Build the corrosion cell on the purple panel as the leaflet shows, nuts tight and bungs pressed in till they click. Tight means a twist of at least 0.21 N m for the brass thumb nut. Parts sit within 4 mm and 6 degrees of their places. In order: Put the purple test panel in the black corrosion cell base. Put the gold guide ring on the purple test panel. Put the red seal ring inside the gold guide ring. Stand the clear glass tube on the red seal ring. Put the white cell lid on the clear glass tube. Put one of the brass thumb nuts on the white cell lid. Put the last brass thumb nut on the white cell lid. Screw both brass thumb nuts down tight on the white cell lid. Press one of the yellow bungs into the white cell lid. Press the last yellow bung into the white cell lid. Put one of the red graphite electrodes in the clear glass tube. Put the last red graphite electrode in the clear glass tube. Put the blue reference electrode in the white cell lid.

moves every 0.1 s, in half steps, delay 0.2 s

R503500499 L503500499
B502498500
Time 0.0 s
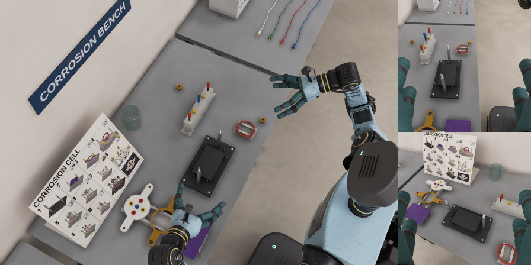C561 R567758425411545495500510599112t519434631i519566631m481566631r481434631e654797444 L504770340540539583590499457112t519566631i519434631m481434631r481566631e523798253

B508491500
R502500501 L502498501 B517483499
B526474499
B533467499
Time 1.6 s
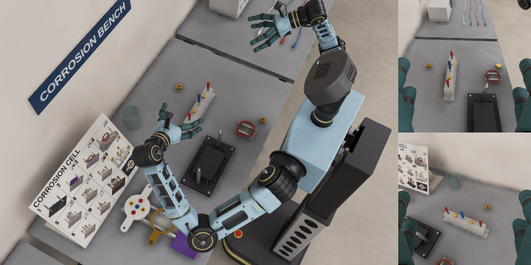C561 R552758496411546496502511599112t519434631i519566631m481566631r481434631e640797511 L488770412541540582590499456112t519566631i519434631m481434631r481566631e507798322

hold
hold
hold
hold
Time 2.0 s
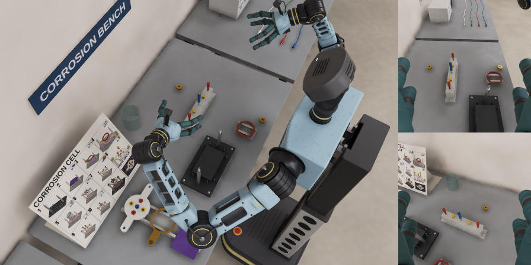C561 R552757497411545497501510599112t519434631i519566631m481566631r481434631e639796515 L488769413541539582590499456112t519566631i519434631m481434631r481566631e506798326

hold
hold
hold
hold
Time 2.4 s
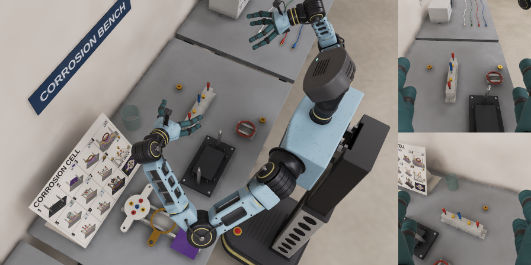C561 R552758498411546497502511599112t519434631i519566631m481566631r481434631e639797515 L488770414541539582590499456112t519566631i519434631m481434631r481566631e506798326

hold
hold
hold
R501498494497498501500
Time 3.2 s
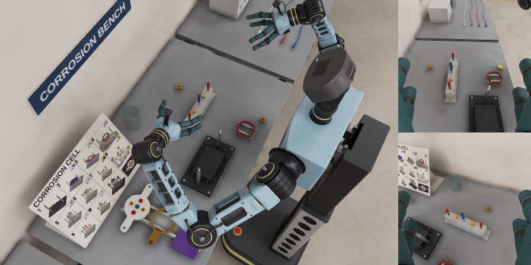C561 R551757495411544493500515599112t519434631i519566631m481566631r481434631e639797515 L488770414541539582590499456112t519566631i519434631m481434631r481566631e506798326

R491450383401460510500e493512496
R504424377376452505500e491516495
R516396383352446496500e489520494
R528370412326442484500e490524490
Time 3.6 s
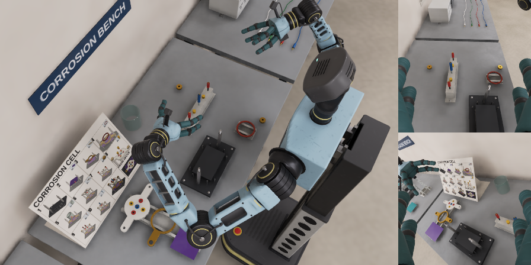C561 R549751478413529460481556581112t519434631i519566631m481566631r481434631e639797515 L488770414541539582590499456112t519566631i519434631m481434631r481566631e506798326

R530350457305436468500e488526489
R520346518287430451500e487530486
R495362584272422436500e484530487
R459406642264416423500e484532484
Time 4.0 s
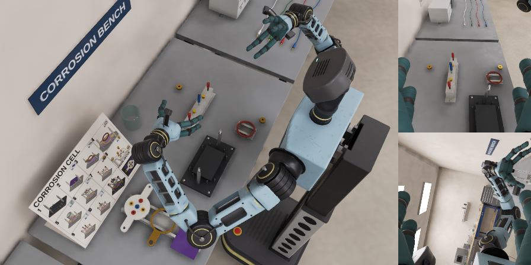C561 R552732463430485430475597504112t519434631i519566631m481566631r481434631e638800514 L488770414541539582590499456112t519566631i519434631m481434631r481566631e506798326

R420468675259412415500
R387542675260410409500
R368616640265412405500e471536482
R362680581275418399500e469534481
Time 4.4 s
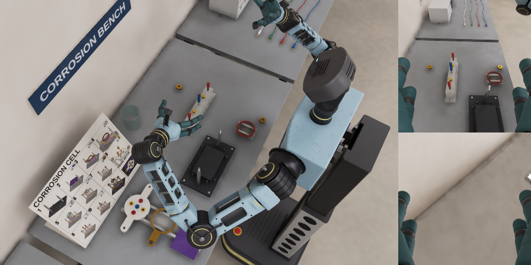C561 R545712487435429471539502408112t519434631i519566631m481566631r481434631e636803512 L488770414541539582590499456112t519566631i519434631m481434631r481566631e506798326

R371732514289426391500e469532481
R402768450309438379500e476526482
R449784406336450371500e485520485
R502778380368460366500e494514490
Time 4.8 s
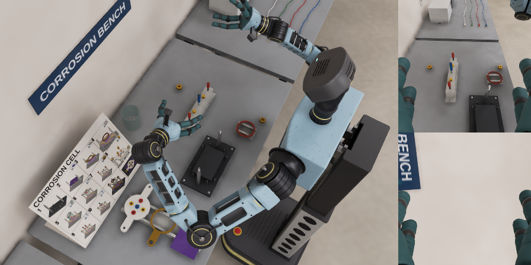C561 R521743502405470506531405505112t519434631i519566631m481566631r481434631e631809509 L488770414541539582590499456112t519566631i519434631m481434631r481566631e506798326

R549752374400466367500e499510493
R583714379424468376500e501506494
R603670392444470389500e500504496
R605626409458474406500e499504497
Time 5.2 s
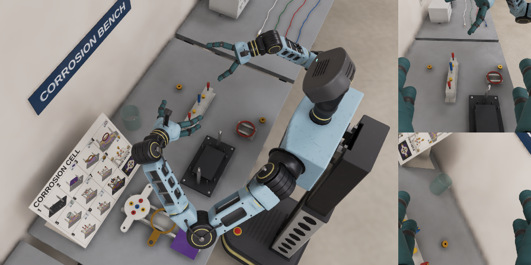C561 R521790482411540480458442569112t519434631i519566631m481566631r481434631e631813506 L488770414541539582590499456112t519566631i519434631m481434631r481566631e506798326

R596588429471478425500e496504498
R575558450480482445500
R549532470487488465500
R527514485
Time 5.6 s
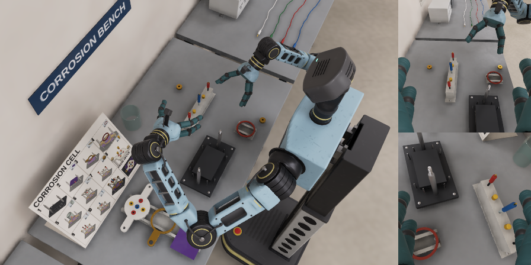C561 R536811468441569457431485571112t519434631i519566631m481566631r481434631e632814504 L488770414541539582590499456112t519566631i519434631m481434631r481566631e506798326

R512504495498496492500
hold
hold
hold
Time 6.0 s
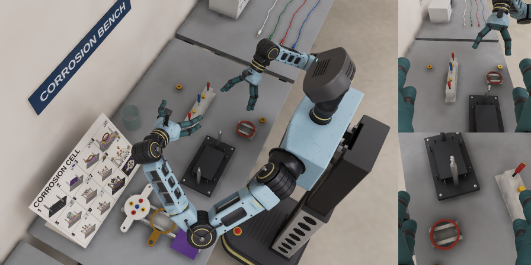C561 R543816464455574450426500567112t519434631i519566631m481566631r481434631e632815504 L488770414541539582590499456112t519566631i519434631m481434631r481566631e506798326

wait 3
R504498500
hold
hold
R503500499
hold
hold
L503506490497498501500
L505520475494496503500
L507540449490494506500
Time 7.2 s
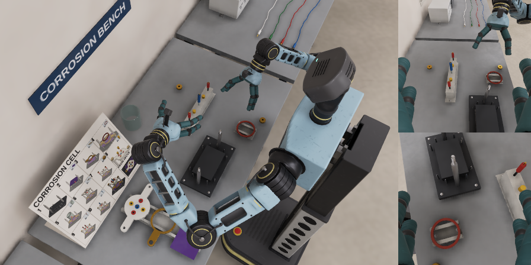C561 R543816464455574450426500567112t519434631i519566631m481566631r481434631e632814505 L488770414541539582590499456112t519566631i519434631m481434631r481566631e506798326

L509560425486492508500
L513576407482490508500
L512588395476488510500
L513594389474486511500
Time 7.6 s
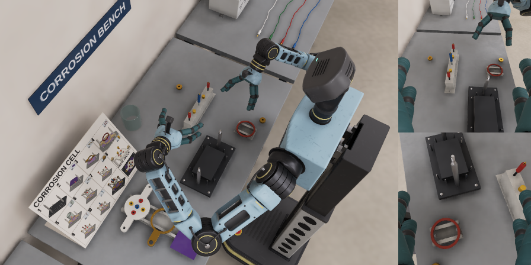C561 R543816464455574450426500567112t519434631i519566631m481566631r481434631e632814505 L488775407537544582591499459112t519566631i519434631m481434631r481566631e511799319

L513598386472486510500
L513598386470486509500
L513600386470486509500e592524462
L512594390471486507500e591502454
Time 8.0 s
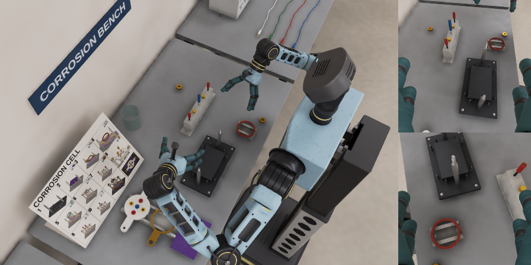C561 R543816464455574450426500567112t519434631i519566631m481566631r481434631e632814505 L489791388527556578595500467112t519566631i519434631m481434631r481566631e525805309

L511588397474488506500e586492456
L511570414477490505500e570484463
L509554434482494504500e551484473
L506534460487496502500
